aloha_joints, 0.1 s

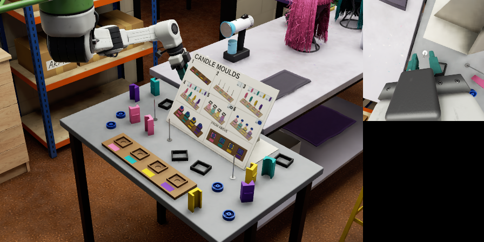R joints -46 65 75 32 -87 -72 80, 952 202 972, 18 -33 -93, -87 -50 0, 30. Torso joints 592. Base. Camera -291 -1131 1944, 57 62 -54, 74 -67 0
[-0.807, 1.139, 1.307, 0.566, -1.510, -1.260, 1.402, 0.32, 0.592, 0.000, 0.000, 0.000]

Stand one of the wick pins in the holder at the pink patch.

[-0.777, 1.120, 1.292, 0.499, -1.509, -1.235, 1.447, 0.00, 0.592, 0.000, 0.000, 0.000]
